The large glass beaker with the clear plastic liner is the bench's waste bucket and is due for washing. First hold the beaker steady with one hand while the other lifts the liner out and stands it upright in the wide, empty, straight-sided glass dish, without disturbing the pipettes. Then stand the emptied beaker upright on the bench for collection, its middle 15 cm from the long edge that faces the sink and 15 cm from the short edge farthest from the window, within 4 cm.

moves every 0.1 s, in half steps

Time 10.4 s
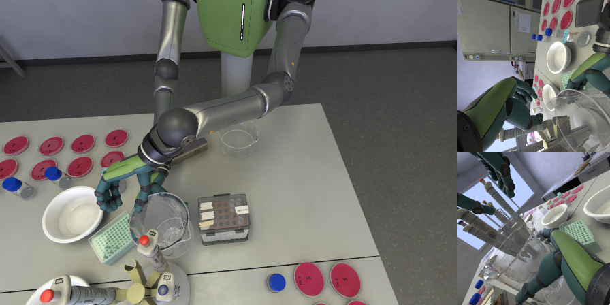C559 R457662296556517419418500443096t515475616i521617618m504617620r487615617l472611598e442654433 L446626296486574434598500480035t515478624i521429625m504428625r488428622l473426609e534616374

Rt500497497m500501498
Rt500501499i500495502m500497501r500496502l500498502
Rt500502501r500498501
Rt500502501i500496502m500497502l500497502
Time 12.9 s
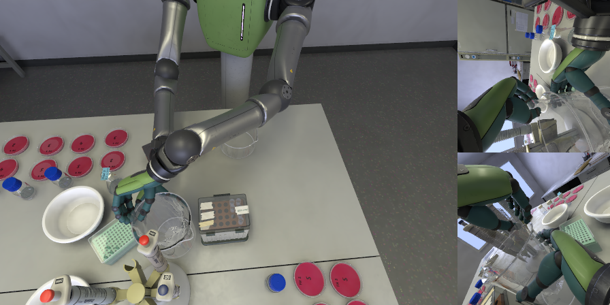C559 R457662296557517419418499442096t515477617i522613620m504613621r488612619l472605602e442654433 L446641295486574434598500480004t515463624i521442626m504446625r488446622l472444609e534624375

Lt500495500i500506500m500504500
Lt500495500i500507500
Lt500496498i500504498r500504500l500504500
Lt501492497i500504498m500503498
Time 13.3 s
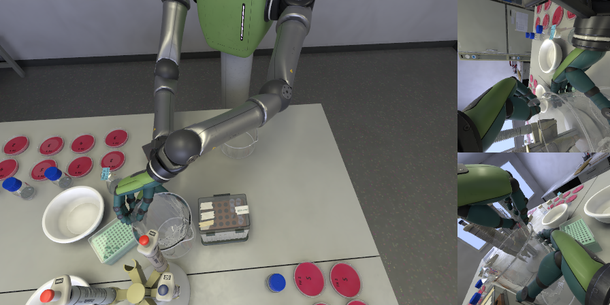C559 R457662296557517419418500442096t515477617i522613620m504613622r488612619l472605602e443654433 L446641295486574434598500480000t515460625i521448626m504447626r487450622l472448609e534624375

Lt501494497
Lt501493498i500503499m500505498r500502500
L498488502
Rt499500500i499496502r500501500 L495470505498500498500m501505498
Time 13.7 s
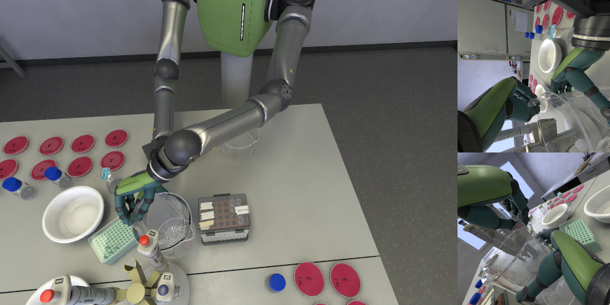C559 R457662296557517419418500442096t515477617i522613620m504613622r488612619l472605602e443654433 L446641295487574435598500480000t515459624i521447625m503448626r487453622l472450609e534624375

L491446509495500495500
L488424511493500493500
L488406513493500493500
Rt499502501i499495502m501498501r500499500 L488398513495500495500
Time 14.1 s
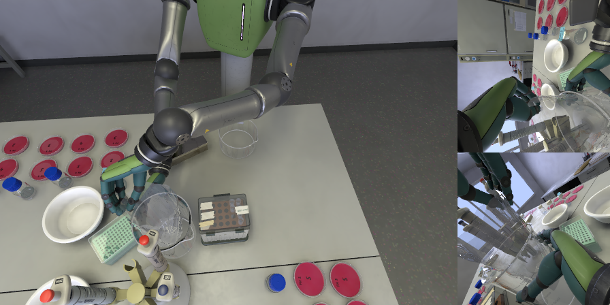C559 R457662296557517419418500443096t515477616i521612621m504612622r488613618l472605602e442654433 L444626297490572431598495480000t516459624i521447625m504448626r487453622l472451609e532616374

L486392512
L486390512e475422507
L486396514
L488402513
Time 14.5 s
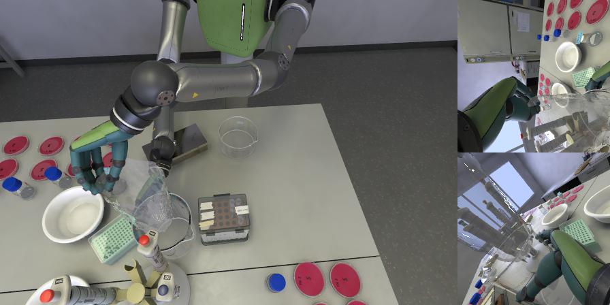C559 R457662296557517419418500442096t515477617i521612621m505612622r488612619l472605602e442654433 L441602299490571430598494480000t516459624i521447625m504449626r487453622l472451609e526600375

L490424511
L493444507
L495466503
L498486502
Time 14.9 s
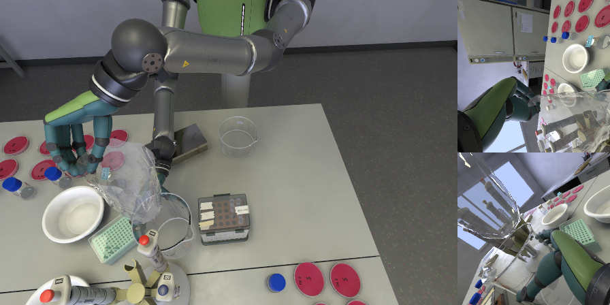C559 R457662296557517419418500442096t515478617i521612621m505612622r488612619l472605602e443654433 L440590301490571431598494480000t516459624i521447625m504449626r487453622l472451609e521590379

hold
hold
Rt500501500i500494502m499498500r500501500l500499501 L502500500
L511492512500506500500
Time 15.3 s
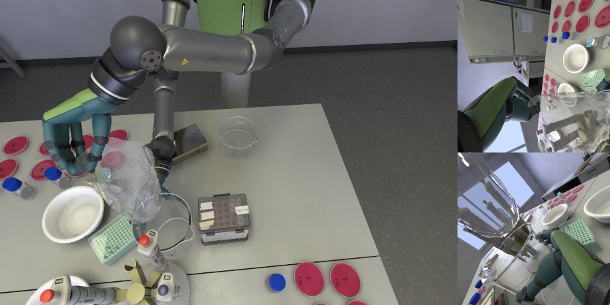C559 R457662296557517419418500442096t515478617i521612621m504612622r488612619l472605602e442654433 L440589302490571430598494480000t516459624i521447625m504449626r487453622l472451609e522590379

L524486528500512500500
L542480550502520498500
L553478566504526499500m500505497
L564486579504530499500t500492497i499504498e582538473
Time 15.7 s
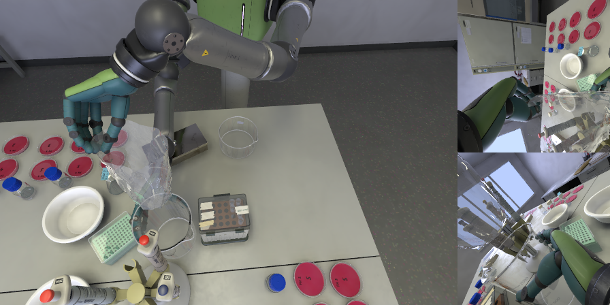C559 R457662296557517419418499442096t516477617i521612621m504612622r488613618l472604603e442654433 L448585311481571433594493467000t516459624i521447625m504449626r487453622l472451609e533596374

L569496586504530499500i499505498
L569510588504530499500t500491497
L567524588504528499500
L567534586504528499500
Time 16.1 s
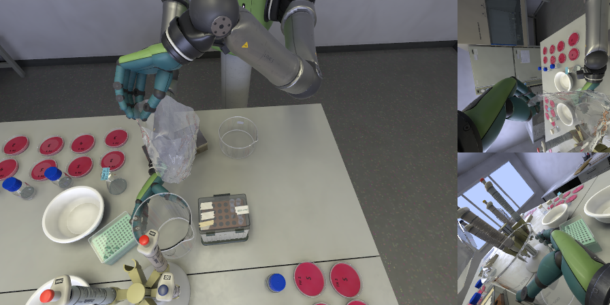C559 R457662296557517419418499442096t516477617i521612621m504612622r488613618l472604603e442654433 L462587330468572439585493447000t516459624i521447625m504450625r487453622l472451609e550606370

L565536586504528499500
L563538585504526499500
L563538585504526499500
L565538586504526499500
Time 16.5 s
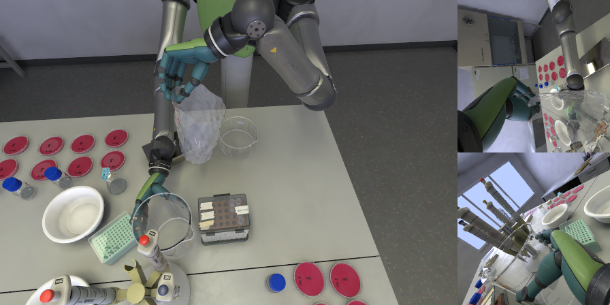C559 R457662296557517419418499442096t516477617i521612621m504612622r488613618l472604603e442654433 L475595349458573447573493432000t516459624i521446625m504449625r487453622l472451609e564618371

Rt498501500i500495502m500498501r500499500 L563540585504526499500
L563540585504526499500
L563538585504524499500
L561538585504522499500
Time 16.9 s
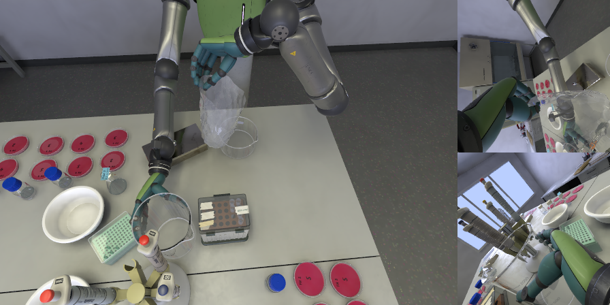C559 R457662296557517419418500442096t515477617i521612621m504612622r488612619l472604603e442654433 L489604367449574456559493420000t516459624i521446625m504449625r487453622l472451609e578628376

L559538585504522499500e565530529
L555538582502520498500
L550534574502518498500
L537526556502514498500
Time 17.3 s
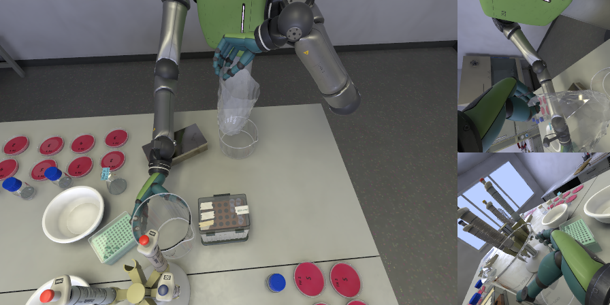C559 R457662296557517419418500442096t515477617i521612621m504612622r488612619l472604603e442654433 L501612385444575464547493412000t516459624i521446625m504449625r487453622l472451609e591634382

L525518538502510498500
L513508520t499493498i500505499
L505502507502502500500t499495498i500504499
L500500500
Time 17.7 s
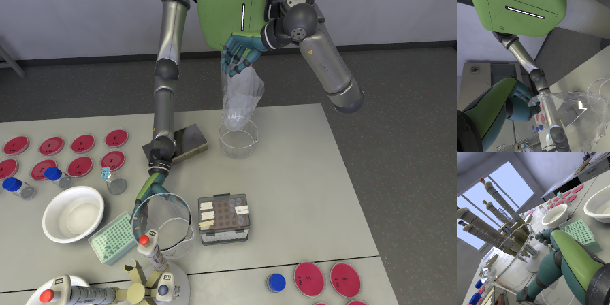C559 R457662296557517419418500443096t515477617i521612621m504612622r488612619l472604603e442654433 L504614390443576467543494410000t516459624i521447626m504450625r487453622l472451609e595636385

Lt499494498
L498500500500500498500i500503499m500503498
L498504502499500494500
L497512504498500488500
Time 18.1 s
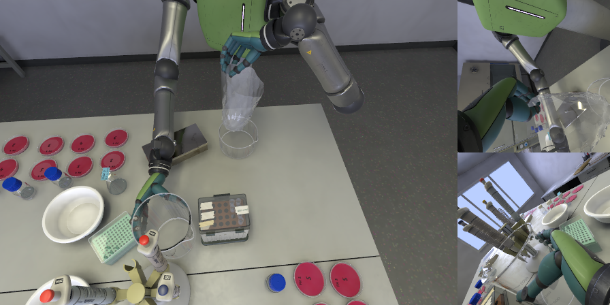C559 R457662296557517419418500443096t515477617i521612621m504612622r488612619l472604603e442654433 L504615390445577467543493410000t515459624i521447626m504450625r487453622l472451609e594635384

L497532508498500486500
L495554507498500486500
L497574504
L500582502499500496500
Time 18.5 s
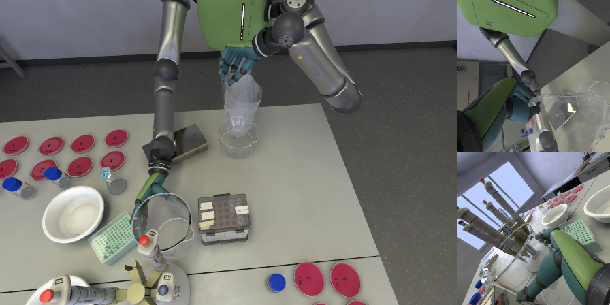C559 R457662296557517419418500443096t515477617i521612621m504612622r488612619l472604603e443654433 L503625391452581466542488410000t515459624i521447626m503450625r487453622l472451609e595638386

L502578500
L502564500
Rt500502500r500501500 L502546500
L500532500t499495499m501503499
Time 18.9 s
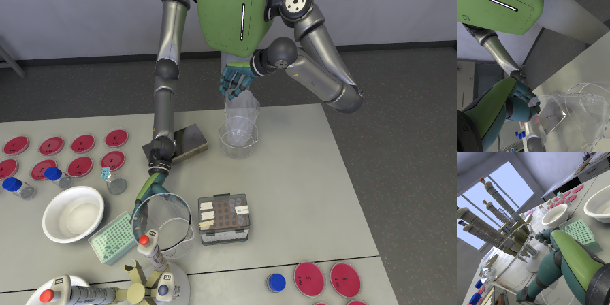C559 R457662296557517419418500442096t515478617i521612621m504612622r488612619l472604603e442654433 L504639391453581466542487410000t515459624i521447626m503450625r487453622l472451609e600644392

L500518500t500498500i500501500m500501500
Lt500501500i500499500m500499500r500499500l500499500
Li500499500r500498500l500498500
Lt500502499i500498499m500498499r500497500l500497500
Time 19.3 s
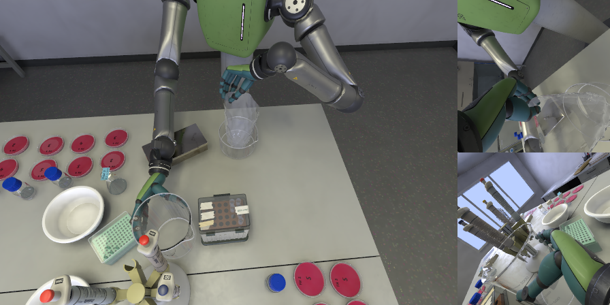C559 R457662296557517419418500442096t515478617i521612621m504612622r488613618l472604603e443654433 L504642391453581466542487410000t515461625i521446626m504448625r487452622l472450609e601645393

Lt500503500i500497500m500497500r500497500l500497500
Lt500506500i500494500m500493500r500493500l500493500
Lt500511500i500490500m500488500r500485500l500485500
Lt500512500i500488500m500488500r500480501
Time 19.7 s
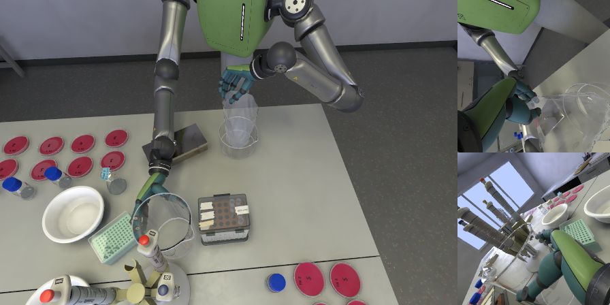C559 R457662296557517419418500442096t515478617i521612621m504612622r488613618l472604603e443654433 L504642391453581466542487410008t515465624i521441626m504443625r487447622l472444609e601645393

Lt500508500m500490500r500487500l500492500
Li500496500l500493500
Lr500499499
hold
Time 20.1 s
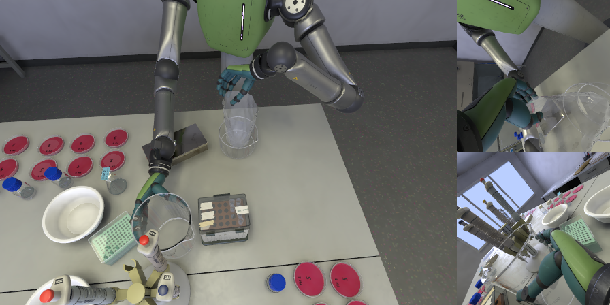C559 R457662296557517419418500442096t515478617i521612621m504612622r488613618l472604603e442654433 L504642391453581466542487410028t515475624i521431626m504431625r487431622l472429609e601645393

hold
hold
hold
Rt498501501r500499500
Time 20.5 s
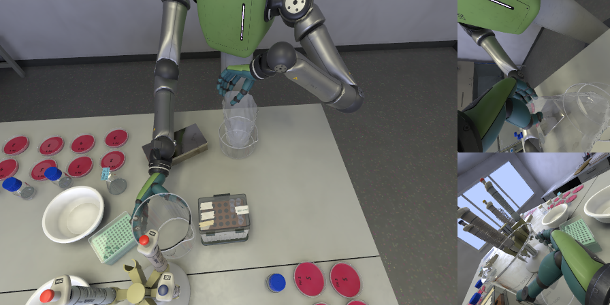C559 R457662296557517419418500442096t515478617i521612621m504612622r488613618l472604603e442654433 L504642391453581466542487410029t515475624i521431625m504431625r487431621l472428609e601645393

hold
hold
Le510486499
Le529458496
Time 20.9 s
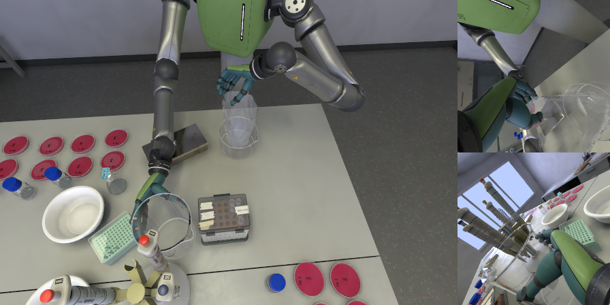C559 R457662296557517419418500442096t515478617i521612621m504612622r488612619l472604603e442654433 L503642391453581466542487410029t515475624i521431625m504431625r487431621l472428609e602644393

Le541436496
L500500498e541430498
L500500498500500502500e535434499
Le528440500
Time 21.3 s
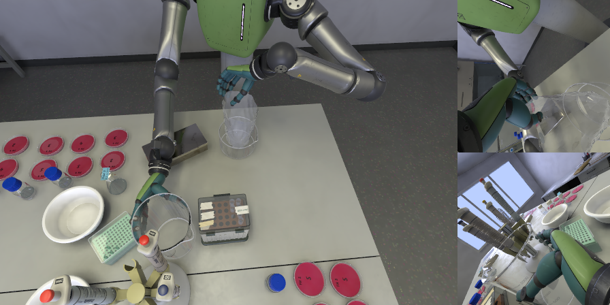C559 R457662296557517419418500443096t515478617i521612621m504612622r488612619l472604603e442654433 L503642391452581466542487410029t515475624i521431625m504431625r487431621l472428609e610630392

Le522444501
Le518446500
Le514452502
Le512454502
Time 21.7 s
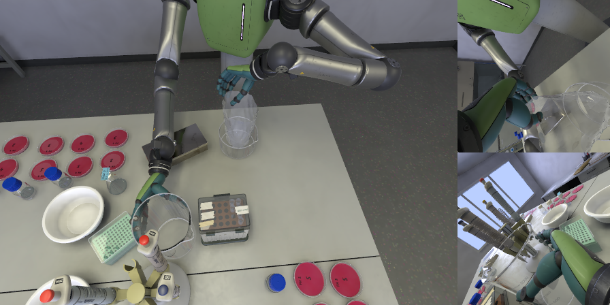C559 R457662296557517419418500443096t515478617i521612621m504612622r488612619l472604603e442654433 L503642391452581466542487410029t515475624i521431625m504431625r487431621l472428609e614619393

L500500498500500500500e510456501
Le508460503
Le508462503
Le506464503
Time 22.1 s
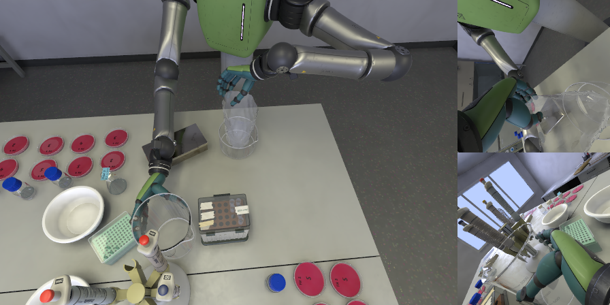C559 R457662296557517419418500443096t515478617i521612621m504612622r488612619l472604603e443654433 L503642391452581466542487410029t515475624i521431625m504431625r487431621l472428609e616610393

Le506464503
Le503464505
Le503464505
L502500500e503466505
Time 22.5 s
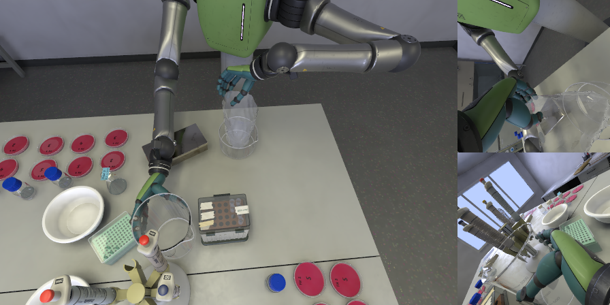C559 R457662296557517419418500443096t515478617i521612621m504612622r488612619l472604603e442654433 L503642391452581466542488410029t515475624i521431625m504431625r487431621l472428609e617602394

Le501466504
L500500500498500500500e499470504
Le500482502
L500500500500500500500
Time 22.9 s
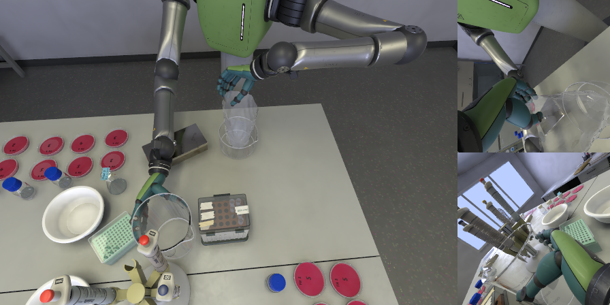C559 R457662296557517419418500443096t515478617i521612621m504612622r488612619l472604603e442654433 L503642391452581466542487410029t515475624i521431625m504431625r487431621l472428609e617596394

hold
hold
Rt499501500i499497501m500499500 L502480500
Rt500500501i500499500m500499500 L504458501
Rt499499499i500501499m500501499r500501499l500501500 L502434498502494502500
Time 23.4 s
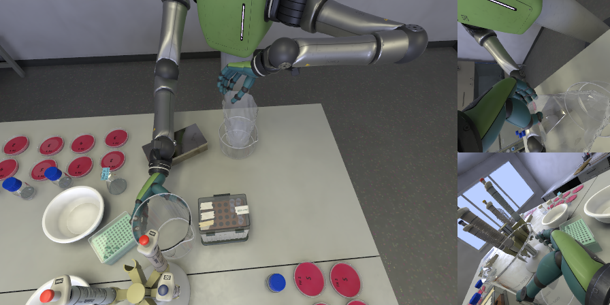C559 R457662296557517419418500442096t515477617i521613620m504613622r488612619l472604603e442654433 L504637391452581466542487410029t515475624i521431625m504431625r487431621l472428609e617595395

Rt500498499i500502499m500502499r500502499l500502499 L500422488505488505500t500502500i500498500m500499500r500498500l500499500
Rt501498498m500503498r500503498l500503498 L491446464511472508500
R498498502t500497498i500503498m500503498r500503498 L478478442516456512500t500503500i500498500m500498500r500498500l500498500e500492500
R488496513t498493495i500509493m500509493r500508494l500512491 L471498431518448515500
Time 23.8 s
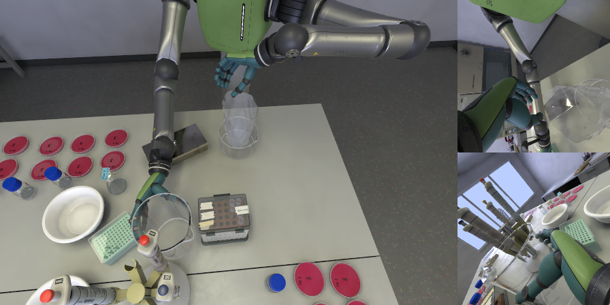C559 R457662296557517419418500442096t516475616i521615619m504616620r487615617l472605602e442654433 L502626384455581463560497420032t515477624i521429625m504430625r487429622l472427609e617593396

R476492529t499489491i500511491m500512491r500512491l499516486e442516524 L471500429518448515500t500502500i500498500m500497500r500498500l500497500
R461488549i500512490m500509492l497517483e408518540 L471502429520448515500t500502500
R453484562t501496495m500508493r500509493e400518553 L471502429518448517500t500502500i500497500m501498500r500497500l500498500
R442474567t501499498r500506496e402512555 L469502431518448517500t500502500r500498500
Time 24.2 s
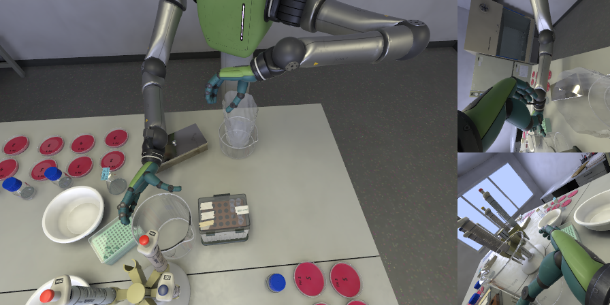C559 R450659306556517419418500443096t515464607i521628608m504628610r487627607l471621588e426658441 L496626369462582458585514450037t515479624i521427626m504427625r487426622l472424609e615592394

R435458560m500503498r500504497l499503496e404496551 L469502431518448515500t500502500m500498500r500498500l500498500
R428440542l499503496e410472534 L465504429518448515500
R426426522e421452519 L463506428518448515500t500502500i500499500r500499500
R424424512e428440512 L459508430518448515500
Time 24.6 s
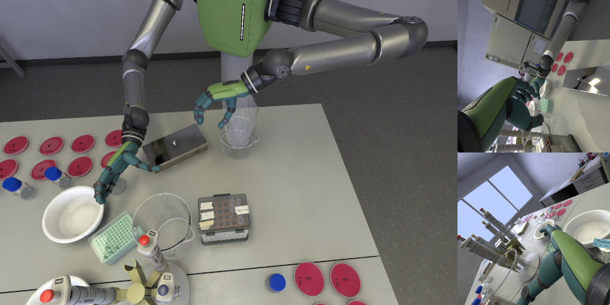C559 R435648315557517419418500443096t515464606i521630607m504631608r487631604l470623586e407653449 L489627353470585457595528489041t515481624i521425626m504425625r487424622l472423609e608587389

R420432511e434440513 L457510429518448515500m500499500r500499500l500499500
R410450512e439444520 L456512427518448517500
R403470513e444448525 L454512425518448515500
R403490513e454458526 L452514425518448515500
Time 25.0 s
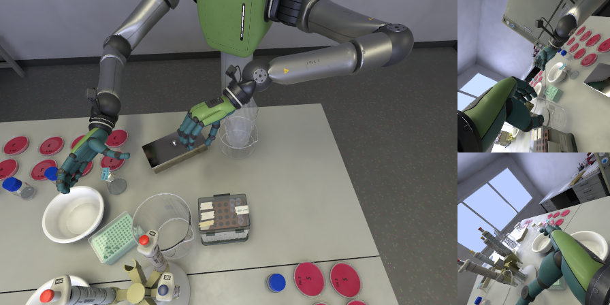C559 R417637318557518420418500442096t515464606i521630607m504631608r487631604l470623585e394641453 L480629338477588459588537530042t515482624i521425626m504424625r487424622l472422609e596588381

R414504512e465468521 L448516424518446515500
R436510507e476478515 L448518424518446515500
R457508506e484484510 L446518424516446514500
R477504503e493492505 L449516428516450514500
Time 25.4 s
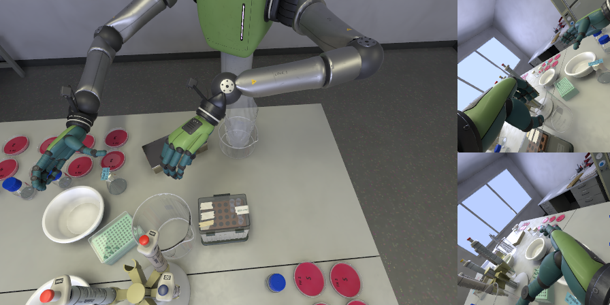C559 R402638320557518420419500442096t515464606i521630607m504631608r487631604l470623585e388636456 L469632322482591463564539566042t515482624i521425626m504424625r487424622l472422609e577592373

Re498498502 L454514437514456512500
L466514451511466510500
L476510466507476505500
L488506482504488503500
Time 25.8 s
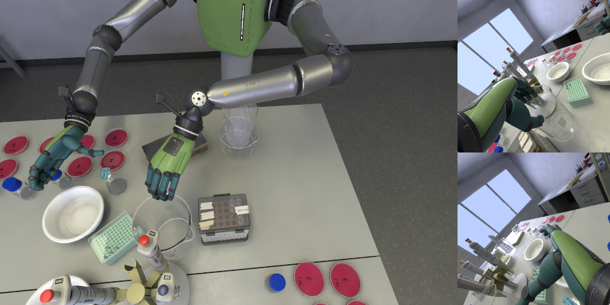C559 R401639320557518420419500442096t515464606i521630607m504631608r487631604l470623585e388636456 L462635312484593468543536583042t515482624i521425626m504424625r487424622l472422609e562595371

hold
L500500500498498500500
hold
hold
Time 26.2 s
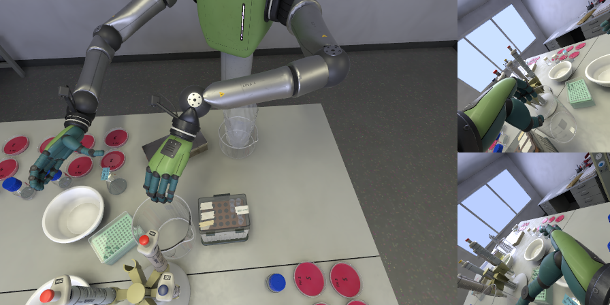C559 R401639320557518420418500442096t515464606i521630607m504631608r487631604l470623585e388636456 L461635310485593467539536585042t515482624i521425626m504424625r487424622l472422609e561595371

L503516496
L505534495
L505550491
L506556489
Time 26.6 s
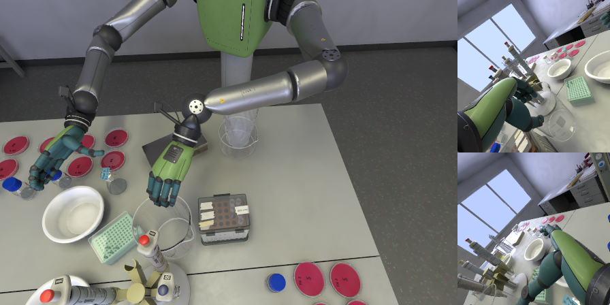C559 R401639320557518420418500442096t515464606i521630607m504631608r487631604l470623585e388636456 L462641309485593467539536585042t515482624i521425626m504424625r487424622l472422609e561598370

L503560492e498526498
L501556494e494522499
L497544495500502500500
L499534496
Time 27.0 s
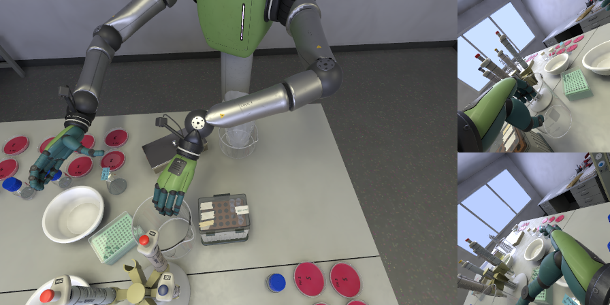C559 R401639320557518420418500442096t515464606i521630607m504631608r487631604l470623585e388636456 L462652307485593467540536584042t515482624i521425626m504424625r487424622l472422609e560604370

L500520498
hold
hold
Lt500497500i500503500m500502500r500503500l500502500
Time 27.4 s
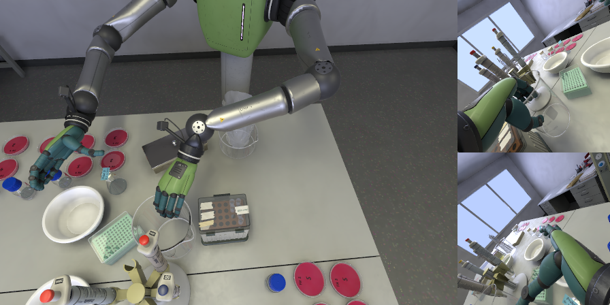C559 R401639320557518420419500442096t515464606i521630607m504631608r487631604l470623585e388636456 L462655307485593467540536584042t515482624i521425626m504424625r487424622l472422609e560605370

Lt500495500i500505500m500505500r500505500l500504500
Lt500495500i500506500r500505500l500505500
Lt500496500i500506500m500504500r500505500l501505500
Lt500496500i500506500m500505500r500505500l501505500
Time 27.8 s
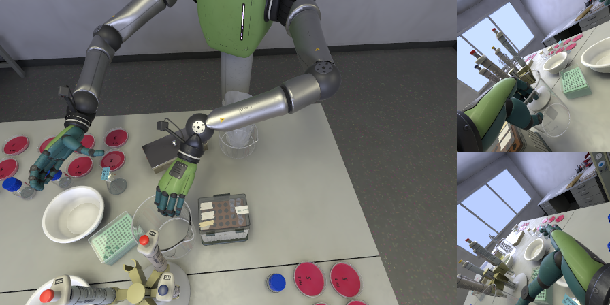C559 R401639320557518420419500442096t515464606i521630607m504631608r487631604l470623585e388636456 L462655307485593468540536584031t515477624i521431626m504429625r487429622l472427609e560605370

Lt500496500i500506500r500505500l500505500
Lt500496500i500506500m500505500r500505500l500505500
Lt500496500i500506500m500505500r500505500l500505500
Lt500496500i500506500m500505500r500505500l500505500
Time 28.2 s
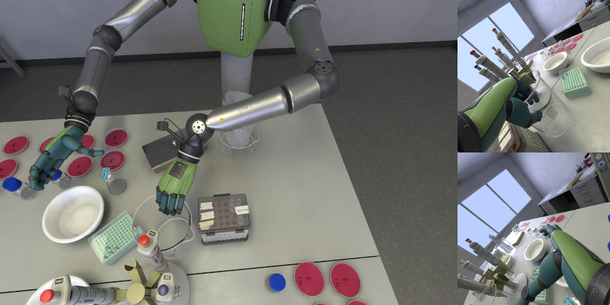C559 R401639320557518420419500442096t515464606i521630607m504631608r487631604l470623585e388636456 L462655307485593468540536584018t515472624i521440626m504436625r487437622l473434609e560605370

Lt500496500i500506500m500505500r500505500l500505500
Lt500496500i500506500m500505500r500505500l500506500
Lt500495500i500506500m500505500r500505500l500506500
Lt499500500i499505499m500505500r500505500l500506500
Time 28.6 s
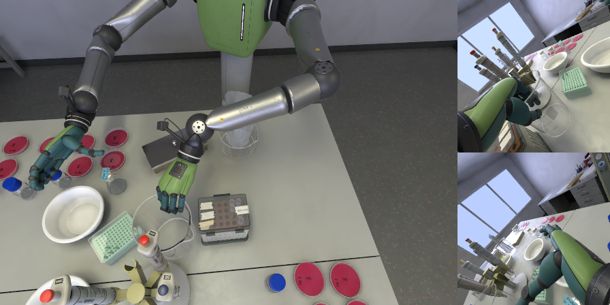C559 R401639320557518420419500442096t515464606i521630607m504631608r487631604l470623585e388636456 L462655307485593468540536584009t515468625i522446626m504442625r487443622l472442609e560605370

Li499502499m500505500r500505500l500506500
Lm500505500r500505500
Lm500505500
Lt501486497i500507498m500501499r500505500
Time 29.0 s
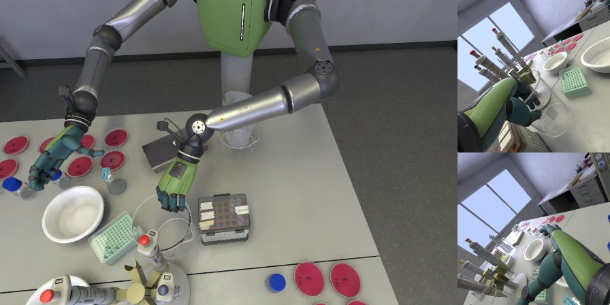C559 R401639320557518420418500442096t515464606i521630607m504631608r487631604l470623585e388636456 L462655307485593468540536584007t515469625i521447625m504448625r487448622l472446610e560605370

Lt503475491i499513495m501503497l501502499
Lt504467486i499518492m501505496l501503499
Lt504470486i499519491
L498496500t503470487i500520491m500504499r500502500l500503499
